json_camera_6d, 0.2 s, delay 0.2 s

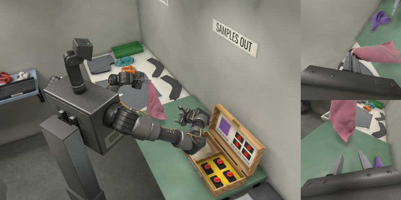R 186 117 1820, -38 7 92, 54 -79 28, 46. L -10 -125 1811, 72 4 69, -22 96 18, 2. Base. Camera 1376, -9 -78 -61
{"right": {"position": [0.186, 0.117, 1.820], "rotation": [-0.747, -0.609, -0.267, 0.543, -0.790, 0.284], "gripper": 0.046}, "left": {"position": [-0.010, -0.125, 1.811], "rotation": [0.657, 0.283, -0.699, -0.221, 0.958, 0.181], "gripper": 0.002}, "base": [0.000, 0.000, 0.000]}

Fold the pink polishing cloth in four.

{"right": {"position": [0.186, 0.117, 1.820], "rotation": [-0.747, -0.609, -0.267, 0.543, -0.790, 0.284], "gripper": 0.046}, "left": {"position": [-0.010, -0.125, 1.811], "rotation": [0.657, 0.284, -0.698, -0.222, 0.958, 0.182], "gripper": 0.000}, "base": [0.000, 0.000, 0.000]}
